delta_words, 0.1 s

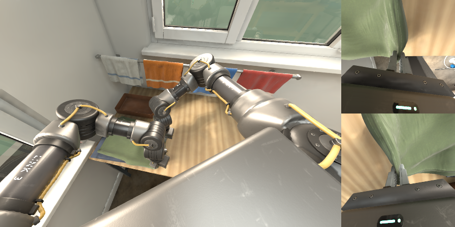R -40 657 304, -1 100 0, -97 -1 26, 9. L -63 653 162, 0 100 1, 91 1 -42, 8. Base. Head -25 53. Camera 725, 0 79 61, 100 0 0

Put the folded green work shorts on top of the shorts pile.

R left 2 up 22 away 7 cw 2 tipright 1 close 4 L left 9 up 25 away 5 tipnear 1 cw 1 close 3 B500500500
